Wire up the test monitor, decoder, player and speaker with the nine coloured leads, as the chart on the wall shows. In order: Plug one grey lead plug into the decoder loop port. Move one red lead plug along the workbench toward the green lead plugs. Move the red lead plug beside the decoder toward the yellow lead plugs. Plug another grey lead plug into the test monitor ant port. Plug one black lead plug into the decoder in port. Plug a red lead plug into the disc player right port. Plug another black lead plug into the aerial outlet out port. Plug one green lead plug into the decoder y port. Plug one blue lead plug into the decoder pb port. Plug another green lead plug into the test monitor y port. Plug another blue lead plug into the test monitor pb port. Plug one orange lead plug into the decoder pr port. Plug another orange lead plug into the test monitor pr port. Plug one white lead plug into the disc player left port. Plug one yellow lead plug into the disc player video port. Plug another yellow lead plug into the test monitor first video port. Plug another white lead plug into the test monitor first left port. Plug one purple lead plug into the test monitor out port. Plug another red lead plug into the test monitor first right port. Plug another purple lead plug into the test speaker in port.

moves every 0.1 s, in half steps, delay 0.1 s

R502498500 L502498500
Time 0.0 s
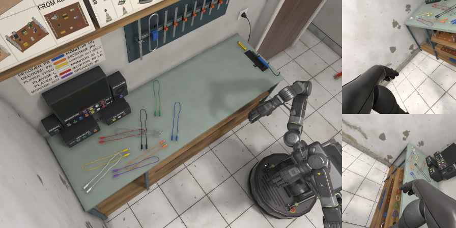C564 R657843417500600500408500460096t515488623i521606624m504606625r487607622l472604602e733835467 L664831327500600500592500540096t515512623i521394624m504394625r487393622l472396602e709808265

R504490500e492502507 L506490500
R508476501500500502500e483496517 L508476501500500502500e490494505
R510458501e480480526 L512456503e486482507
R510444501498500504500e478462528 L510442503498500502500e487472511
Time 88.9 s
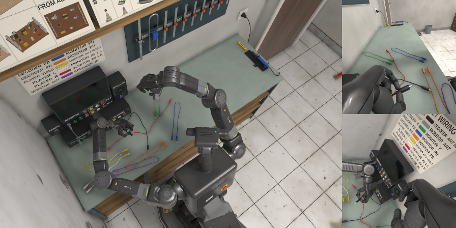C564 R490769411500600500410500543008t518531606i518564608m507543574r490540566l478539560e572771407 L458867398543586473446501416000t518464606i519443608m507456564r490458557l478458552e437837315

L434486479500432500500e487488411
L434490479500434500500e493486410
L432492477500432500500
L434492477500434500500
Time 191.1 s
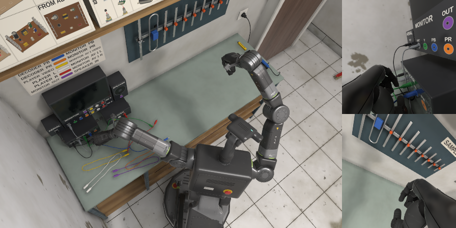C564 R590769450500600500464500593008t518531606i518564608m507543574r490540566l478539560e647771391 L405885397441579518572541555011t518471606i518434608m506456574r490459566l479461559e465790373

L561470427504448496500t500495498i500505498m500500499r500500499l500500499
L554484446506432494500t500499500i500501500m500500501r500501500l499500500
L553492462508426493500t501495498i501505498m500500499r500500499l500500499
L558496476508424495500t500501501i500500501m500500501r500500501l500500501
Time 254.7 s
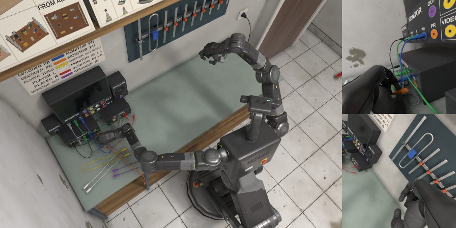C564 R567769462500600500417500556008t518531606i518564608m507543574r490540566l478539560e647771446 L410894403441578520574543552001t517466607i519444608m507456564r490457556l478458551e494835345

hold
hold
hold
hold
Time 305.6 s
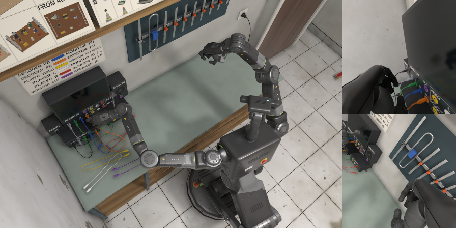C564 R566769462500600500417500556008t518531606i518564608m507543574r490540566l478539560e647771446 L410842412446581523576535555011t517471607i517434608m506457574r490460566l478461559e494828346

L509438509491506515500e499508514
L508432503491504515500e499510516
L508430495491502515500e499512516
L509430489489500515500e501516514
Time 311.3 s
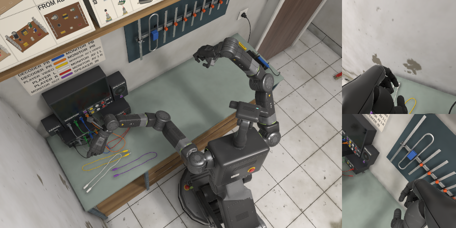C564 R559769458500600500423500564008t518531606i518564608m507543574r490540566l478539560e637771434 L410850366449586497515513598011t517471607i517434608m506457574r490460566l478461559e509844410

hold
R502498498 L505510480502488500500t500503500i500498500
L507524457504476500500t499509501i499492500
L511544425506458500500t498513501i498487501
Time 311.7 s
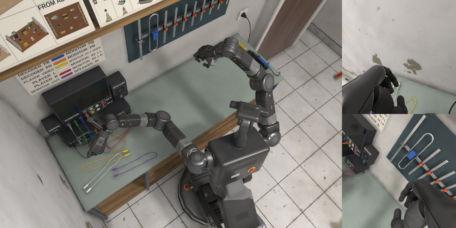C564 R559769458500600500423500564008t518531606i518564608m507543574r490540566l478539560e637771434 L410850365449586496513513598012t517472607i517434608m506457574r490460566l478461559e509844410

L511560405508448499500t497515508i498484509
L514574389510438501500t498515514i498485516
L514580387510436503500t500512514i500491513e450526442
L514580395508440503500t500507508i500496506e451522439
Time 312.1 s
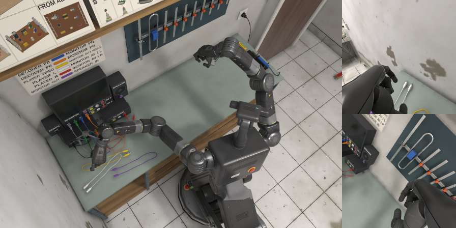C564 R559769458500600500423500564008t518531606i518564608m507543574r490540566l478539560e637771434 L412862348452586484481508598038t515489615i515415618m506457574r490460566l478461559e502850402

L511576409508448503500
L510578423506456504500
L509578435506464502500
L507570455504476502500
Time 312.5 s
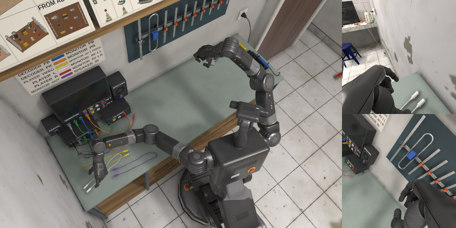C564 R559769458500600500423500564008t518531606i518564608m507543574r490540566l478539560e637771434 L414880327459586471444501583047t515496623i515411624m506457574r490460566l478461559e492856388

L504552476502486502500
L503528492
L504508496
hold
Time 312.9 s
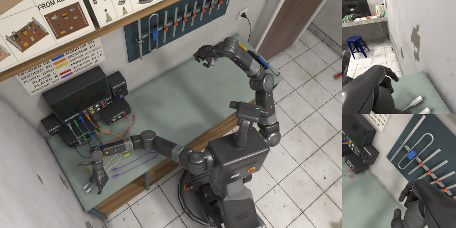C564 R559769458500600500423500564008t518531606i518564608m507543574r490540566l478539560e637771434 L415889323461586468437500578047t515496623i515411624m506457574r490460566l478461559e491859385

hold
hold
B499504496
B495515487
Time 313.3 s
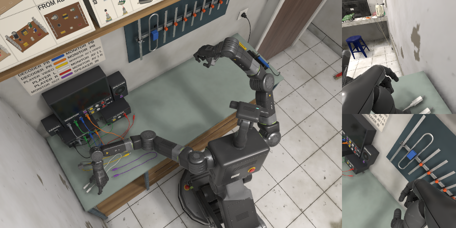C564 R559769458500600500423500564008t518531606i518564608m507543574r490540566l478539560e637771434 L415889323461586468437500578047t515496623i515411624m506457574r490460566l478461559e491859385

B492528475
B490535469
B491532473
B493520483
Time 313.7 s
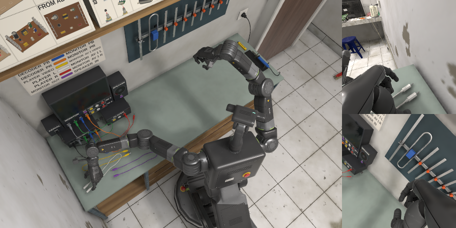C564 R557768454500600500428500569008t518531606i518564608m507543574r490540566l478539560e634771426 L404890330459587472443500582047t515496623i515411624m506457574r490460566l478461559e486859386

L508492503
hold
hold
hold
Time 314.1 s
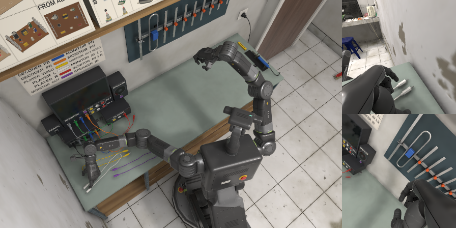C564 R558769454500600500429500571008t518531606i518564608m507543574r490540566l478539560e633772423 L402889332458586472444500583047t515496623i515411624m506457574r490460566l478461559e483859387

hold
hold
hold
hold
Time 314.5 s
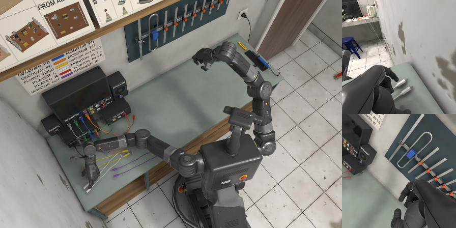C564 R556769453500600500429500571008t518531606i518564608m507543574r490540566l478539560e632771422 L401890331458587472444500583047t515496623i515411624m506457574r490460566l478461559e483859387

hold
hold
L500498498
L494500496504490504500
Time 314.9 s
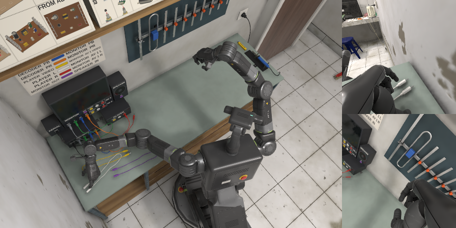C564 R557769453500600500429500571008t518531606i518564608m507543574r490540566l478539560e632771423 L401890332458587472444500583047t515496623i515411624m506457574r490460566l478461559e483859387

L488500495509482507500
L479502492513474509500
L475504490515470511500
L477508490513472511500
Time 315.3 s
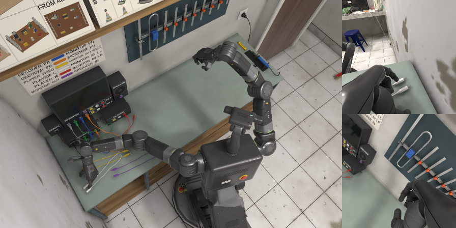C564 R557769453500600500429500571008t518531606i518564608m507543574r490540566l478539560e633771423 L397891331458586472432491573047t515496623i515411624m506457574r490460566l478461559e477854380

L483512493511478509500
L494518494507486508500
L504520494
L513514489
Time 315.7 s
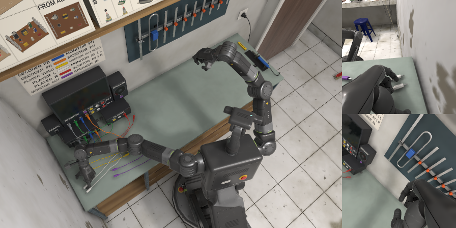C564 R557769453500600500429500571008t518531606i518564608m507543574r490540566l478539560e633771423 L395894330457585471425484565047t515496623i515411624m506457574r490460566l478461559e473852375

L523504482
L526498478
L526498478t500498498i500503496
R504498498 L517500487500500498500t500494492i500509487
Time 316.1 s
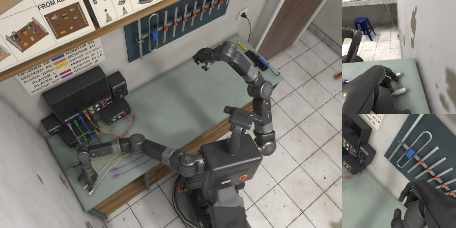C564 R557769453500600500429500571008t518531606i518564608m507543574r490540566l478539560e633771423 L398895327457585471425484565047t515496623i515411624m506457574r490460566l478461559e476855378

L510502493498500496500t501488484i501511485
L502502498496500494500t501489486i501510489
L502502500496500494500t501490491i502510495
L500502500496500494500t501491497i501509499
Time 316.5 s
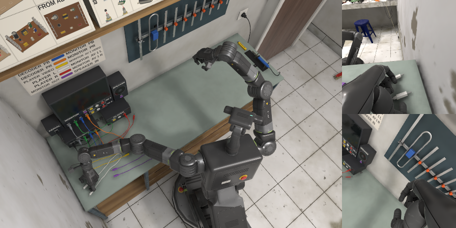C564 R557769453500600500429500571008t518531606i518564608m507543574r490540566l478539560e633771423 L400896325459586470425487565027t516483608i516425608m506457574r490460566l478461559e476857378

L500502500496500494500t501489499i501508500
L502502500496500496500t501491500
L502504500496500496500i501504500
L502504500496500496500t500505499i501503499
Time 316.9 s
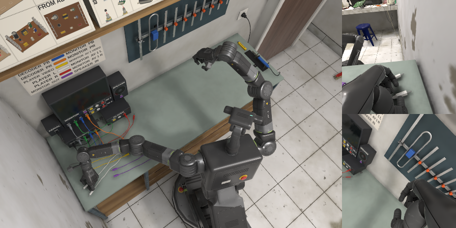C564 R557769453500600500429500571008t518531606i518564608m507543574r490540566l478539560e633771423 L400897325462586467425492565011t517471607i517434608m506457574r490460566l478461559e475857376

L500504500496500494500t500503499i501506498m500500498r500500498l501499499
L502502500496500494500t500500499i500501500m500499500r500500501l501500500
L502502500496500494500t500497501r500500501
L502502500496500496500m500500501l500500501
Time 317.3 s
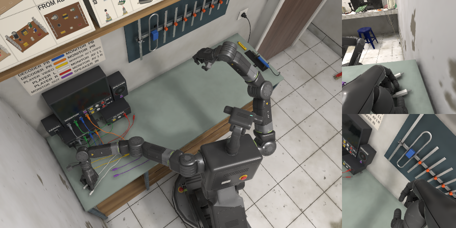C564 R557769453500600500429500571008t518531606i518564608m507543574r490540566l478539560e633771423 L400899326466587464424497565011t517472606i518437607m506456574r490460566l479461559e474857374

L502504500496500496500t500498499i500503499m500500499r500500499l500500499
L502506500t500498500i499500500m500501500r499500500l500499500
L502508498m500500501r499500500l500500501
L502508498i500498501m500500501r500500501l500500501
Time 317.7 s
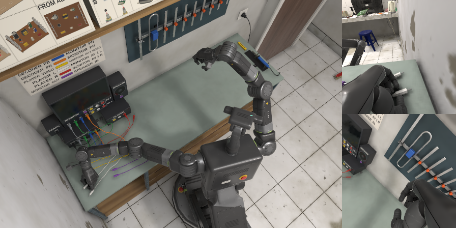C564 R557769453500600500429500571008t518531606i518564608m507543574r490540566l478539560e633771423 L399900326467586462424500565008t517470606i518438607m506457574r490460566l479461559e474858372

L502506498
L502504500
hold
hold
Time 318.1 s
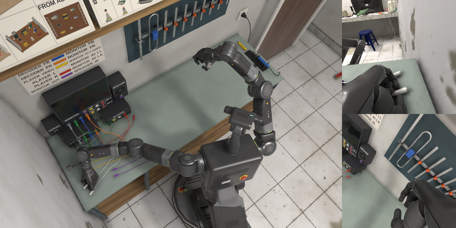C564 R557769454500600500429500571008t518531606i518564608m507543574r490540566l478539560e633771423 L399901326467586462424500565008t518469606i518436608m506457574r490460566l479461560e474858371

hold
Lt500497500i500503500
Lt500495500i500505500
hold
Li500505500
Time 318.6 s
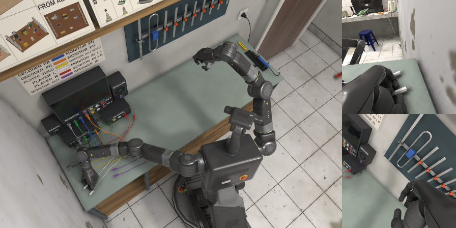C564 R557769454500600500429500571008t518531606i518564608m507543574r490540566l478539560e632771423 L399901326467586462424500565003t518466606i518440608m506457574r490460566l479461560e474858371

Lt499501500i500505500
Li500502499r500500499
Lt500496497i501505497m500500497r500500497l500500498
L502502500t501491496i502508496l501500497
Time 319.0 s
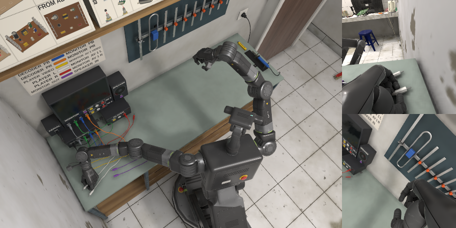C564 R557769453500600500429500571008t518531606i518564608m507543574r490540566l478539560e632771423 L399901325467586462424500565001t518466606i519443607m506457574r490460565l479461559e474858371

L504500500m500500497r500500497
L504494500i501508497m500500497r500500497l501499497
L506488502t500491496m500500497r500500497
L506478504t500493497i501507497m500500497r500500497l500500498
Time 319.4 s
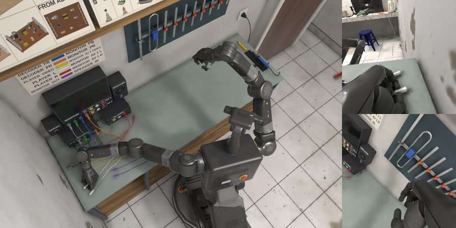C564 R557769454500600500429500571008t518531606i518564608m507543574r490540566l478539560e632771423 L399901326467587462424500565000t518465606i519444607m506456570r490460562l479460556e474858372

L508468505t500496498i501504498m500500497r500500497l500500498e503486518
L511458509t500497499i500503498m500500497l500500498
L513454509i500503498m500500497r500499498l500499498
L511460507r500499498l500499498
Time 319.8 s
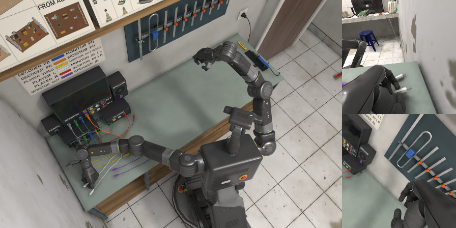C564 R557769454500600500429500571008t518531606i518564608m507543574r490540566l478539560e633771423 L401894327467587462424500566000t517465606i519443608m507456566r490460559l479460553e475856376

L508472505m500499498
L504482504
Lr499498499l500499500
hold
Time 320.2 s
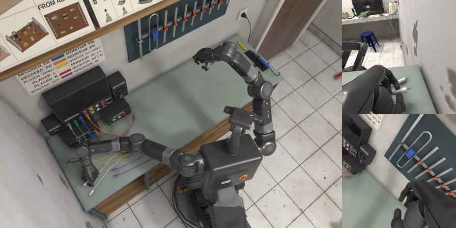C564 R557769453500600500429500571008t518531606i518564608m507543574r490540566l478539560e633771423 L402891328467587462424500566001t517465606i519443608m507455564r490459557l478459552e476855378

hold
L508478503500502500500
L515458513502506502500
L526436532504516504500
L536424551504524506500e550488577
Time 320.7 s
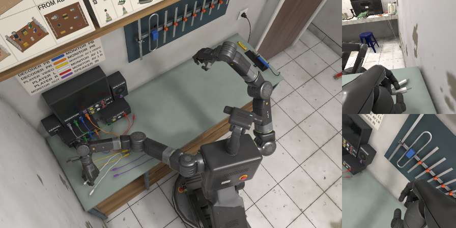C564 R557769453500600500429500571008t518531606i518564608m507543574r490540566l478539560e633771423 L403886330466587464426499567001t517465606i519443608m507455564r490457557l478458552e477854380

L545420567506534506500e567488591
L550424575509542507500t501495498i501504498e577488591
L554432580511548507500t501496498l500500499e587490588
L556438584513552507500t501495498
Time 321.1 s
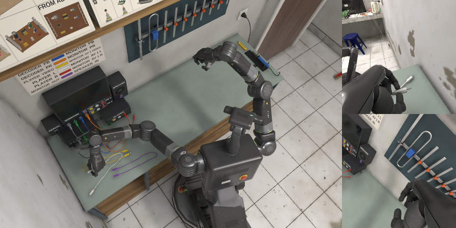C564 R557769454500600500429500571008t518531606i518564608m507543574r490540566l478539560e633772423 L411872344455586479445492583001t518465606i519443608m507455564r490457557l478458552e489852397

L559444590515556507500t501494497i501505497m500500499
L559448592514558505500t501493497i501506497
L559454594516560505500t501492496i501507496r500500499
L559464596518560503500i501508496
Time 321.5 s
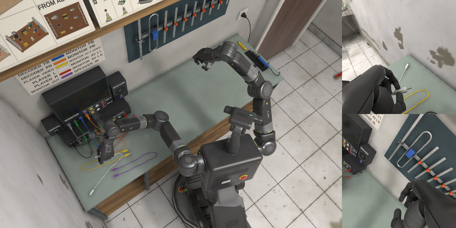C564 R557769453500600500429500571008t518531606i518564608m507543574r490540566l478539560e632771422 L422861363448585506480481596000t518465606i519443608m507455563r490457556l478458551e507848411

L559476598518560501500t501492496e581482534
L558490600516560497500t501491496i502509496e563516517
L558508600516562495500e546550503
L555526598518562495500e533572492
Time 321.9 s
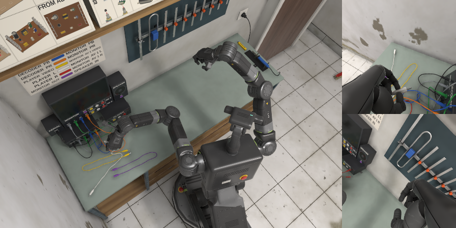C564 R557769453500600500429500571008t518531606i518564608m507543574r490540566l478539560e632771422 L433858383456583536519470593000t518465606i519444608m507455563r490457556l478458551e523845418

L551544592518558493500e527584482
L549556589516556493500e520592472
L544568585513552491500e517598461
L538574581511546491500e511598453
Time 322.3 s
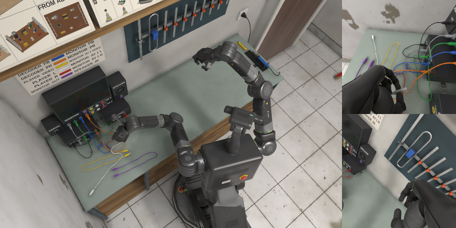C564 R557769453500600500429500571008t518531606i518564608m507543574r490540566l478539560e632771422 L444867403478579557552460576000t518465606i520444608m507455563r490457556l478458551e529861415

L530574574509540491500e502592448
L521572567507534491500e496584446
L510562555506526494500e492564452
L504552548504518494500e493548458
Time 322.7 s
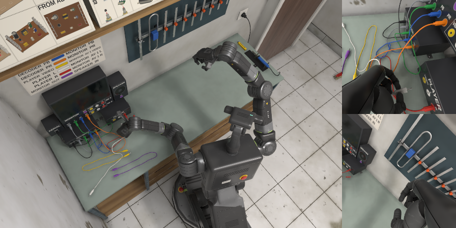C564 R557769454500600500429500571008t518531606i518564608m507543574r490540566l478539560e632771422 L450881418498577564567453558000t518465606i520444608m507455563r490457556l478458551e530878406

L499546540504512496500e491538465
L495544538504510496500e488532467
R502498498 L502498498500500500500
hold
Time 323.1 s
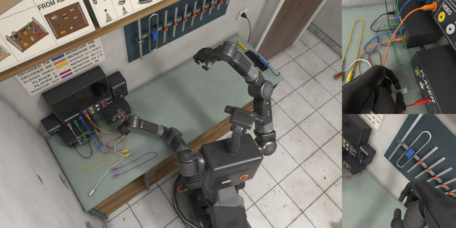C564 R557769454500600500429500571008t518531606i518564608m507543574r490540566l478539560e632771422 L450885424503575566570451553000t518465606i520444608m507455563r490457556l478458551e529884401

hold
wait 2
L502498500
Le505494508
Le509488513
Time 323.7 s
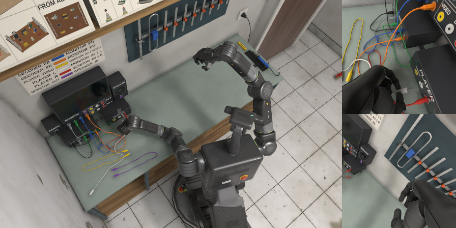C564 R557768453500600500429500571008t518531606i518564608m507543574r490540566l478539560e632771422 L450885424503575566570451552000t518465606i520444608m507455563r490457556l478458551e530884401

Le511482515
hold
hold
hold
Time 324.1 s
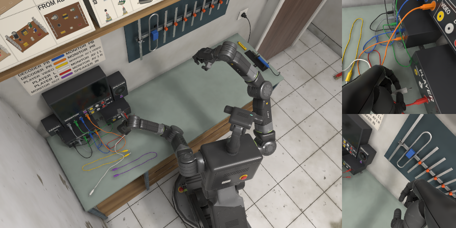C564 R557768453500600500429500571008t518531606i518564608m507543574r490540566l478539560e632771422 L450885424504575566570451552000t518465606i520444608m507455563r490457556l478458551e531882404

Lt502490495i501509495
Lt502491495i500508495r500499500
L502496498t502495498i500504498e511484515
Lt501496498i500504498e525460534
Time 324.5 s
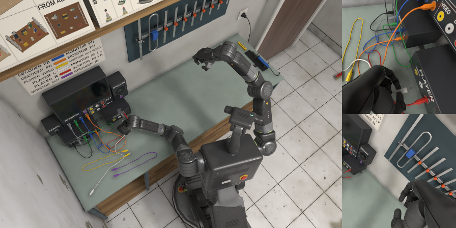C564 R557768453500600500429500571008t518531606i518564608m507543574r490540566l478539560e632771422 L450885424504575566570451552000t518465606i519444608m507455563r490457556l478458551e531882403

Le536438548
Le536430548
Lt501495498e531426546
Lt501494497i501505497e529424542
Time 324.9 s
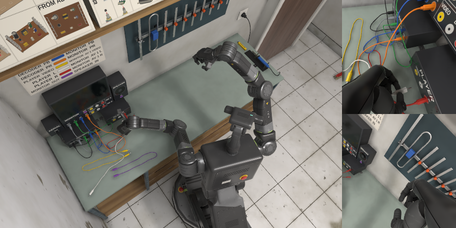C564 R557768453500600500429500571008t518531606i518564608m507543574r490540566l478539560e632771422 L450885424504575566570451552000t519465606i519444608m507455563r490457556l478458551e536872411

Lt501493496i501506496e523428534
Lt501492496i502507496
hold
Lt501495498i501504498
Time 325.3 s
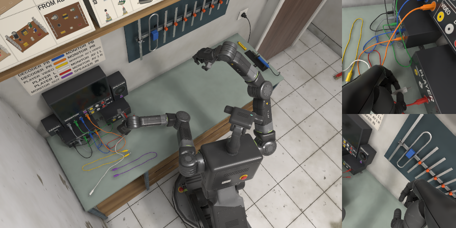C564 R557768453500600500429500571008t518531606i518564608m507543574r490540566l478539560e632771422 L450885424504575566570451552000t519465606i519444608m507455563r490457556l478458551e541859418

Lt501496499
hold
Lt500496498i500504498m500500501
hold
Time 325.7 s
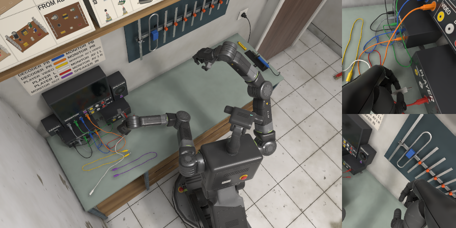C564 R557768453500600500429500571008t518531606i518564608m507543574r490540566l478539560e632771422 L450885424504575566570451552001t519465606i519444608m507455563r490457556l478458551e541859418

hold
L498496496 B501498500
L494496494 B501496500
L491496493 B502494500
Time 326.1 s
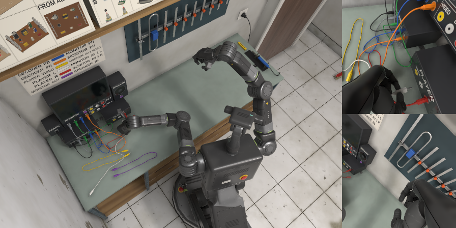C564 R557768453500600500429500571008t518531606i518564608m507543574r490540566l478539560e632771422 L450885424504575566570451552001t518465606i519444608m507455564r490457556l478458551e541859418

L491496491 B503493500
L487498487 B504491500
L483498485 B504490500
L481498483 B504488500
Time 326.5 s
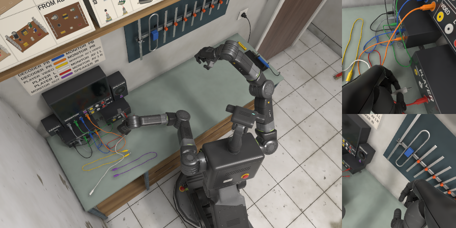C564 R560768455500600500429500571008t518531606i518564608m507543574r490540566l478539560e635771424 L450885424504575566570451552001t518465606i519444608m507455564r490457556l478458551e541859419

L479496482 B504487500
L476496480 B505486500
L476496480 B505486500
L474498478 B506485500
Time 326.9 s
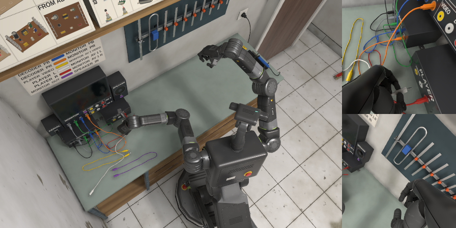C564 R565768458500600500429500571008t518531606i518564608m507543574r490540566l478539560e640771427 L450885424504575566570451552001t518465606i519444608m507455564r490457556l478458551e540859422

L472498478 B506485500
L472496478 B506484500
L472496478 B506484500
L474496478 B506484500
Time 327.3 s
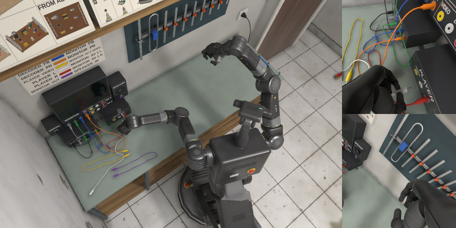C564 R570768463500600500429500571008t518531606i518564608m507543574r490540566l478539560e645771431 L450885424504575566570451552001t518465606i519444608m507455564r490457556l478458551e539859425

L472496478 B505484500
L474496478 B505485500
L476496480e471492494 B505486500
L477498482 B505487500
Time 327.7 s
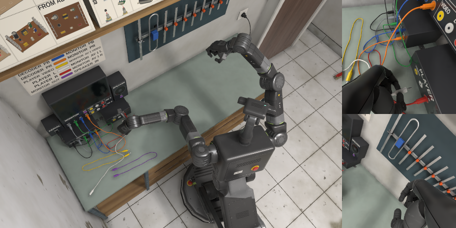C564 R576768466500600500429500571008t518531606i518564608m507543574r490540566l478539560e651771435 L451885424504575566570451552001t518465606i519444608m507455564r490457556l478458551e539859427

L479498484 B505488500
L483496483 B504489500
L485496485 B503491499
L487496487 B503492500
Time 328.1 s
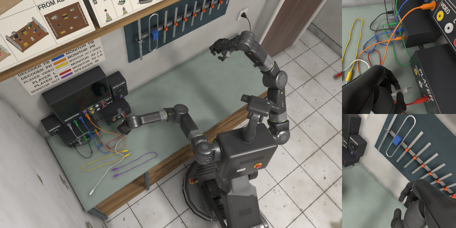C564 R580768470500600500429500571008t518531606i518564608m507543574r490540566l478539560e655771439 L450885424504575566570451552001t518465606i519444608m507455564r490457556l478458551e538858429

L489496491 B503494500
L491498493 B502495500
hold
L500496496 B500499500
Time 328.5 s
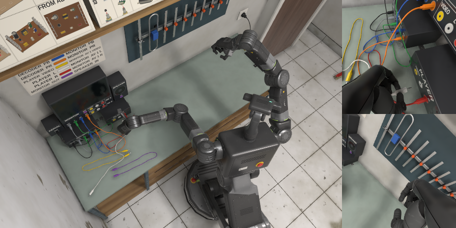C564 R583768472500600500429500571008t518531606i518564608m507543574r490540566l478539560e658771440 L450885424504575566570451552001t518465606i519444608m507455564r490457556l478458551e538857430

hold
L502496498
hold
hold
